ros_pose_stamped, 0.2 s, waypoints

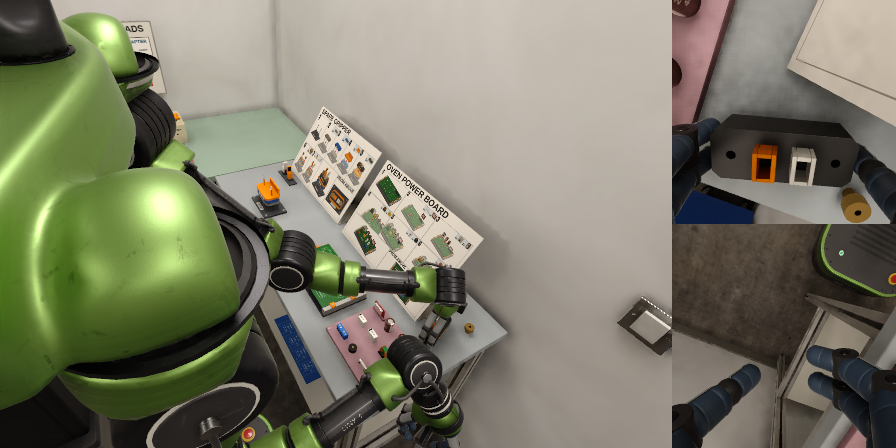R 433 -284 58, 0 0 -100, -48 88 0, 35, tips 0 -27 145, 12 26 147, -12 26 147. L 654 -89 38, -1 0 -100, 94 33 -1, 95, tips 0 56 145, 12 -56 147, -12 -56 146. Base. Camera 95 -411 847, 42 64 -64, 87 -49 7
right_pose: {position: {x: 0.4331, y: -0.2840, z: 0.0578}, orientation: {x: 0.245, y: -0.970, z: -0.001, w: 0.000}}
right_gripper: {position: 0.0354}
right_thumb: {thumb_x: 0.0000, thumb_y: -0.0268, thumb_z: 0.1452}
right_index: {index_x: 0.0115, index_y: 0.0257, index_z: 0.1468}
right_middle: {middle_x: -0.0115, middle_y: 0.0257, middle_z: 0.1468}
left_pose: {position: {x: 0.6544, y: -0.0889, z: 0.0376}, orientation: {x: -0.579, y: -0.816, z: 0.004, w: 0.005}}
left_gripper: {position: 0.0947}
left_thumb: {thumb_x: 0.0000, thumb_y: 0.0560, thumb_z: 0.1455}
left_index: {index_x: 0.0115, index_y: -0.0559, index_z: 0.1468}
left_middle: {middle_x: -0.0115, middle_y: -0.0557, middle_z: 0.1464}
base: {forward: 0.0000, left: 0.0000, turn_left: 0.000}

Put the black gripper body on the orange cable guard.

right_pose: {position: {x: 0.4329, y: -0.2839, z: 0.0579}, orientation: {x: 0.241, y: -0.970, z: -0.002, w: -0.002}}
right_gripper: {position: 0.0353}
right_thumb: {thumb_x: 0.0000, thumb_y: -0.0280, thumb_z: 0.1455}
right_index: {index_x: 0.0115, index_y: 0.0256, index_z: 0.1469}
right_middle: {middle_x: -0.0115, middle_y: 0.0256, middle_z: 0.1469}
left_pose: {position: {x: 0.6209, y: -0.0866, z: 0.0962}, orientation: {x: -0.576, y: -0.817, z: 0.005, w: 0.007}}
left_gripper: {position: 0.0794}
left_thumb: {thumb_x: 0.0000, thumb_y: 0.0400, thumb_z: 0.1464}
left_index: {index_x: 0.0115, index_y: -0.0438, index_z: 0.1477}
left_middle: {middle_x: -0.0115, middle_y: -0.0416, middle_z: 0.1474}
base: {forward: 0.0002, left: -0.0006, turn_left: 0.000}
